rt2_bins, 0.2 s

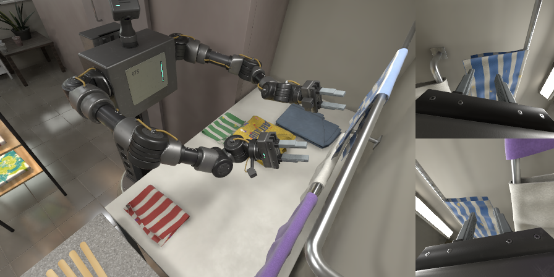R 816 -52 1187, 89 16 42, 42 7 -91, 40. L 840 202 1232, 92 -18 35, -38 -24 89, 47. Base. Camera 821 -550 1649, -39 58 -72, 81 59 4

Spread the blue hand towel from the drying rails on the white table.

0 133 130 130 128 128 128 162 131 135 113 104 125 123 156 128 128 128
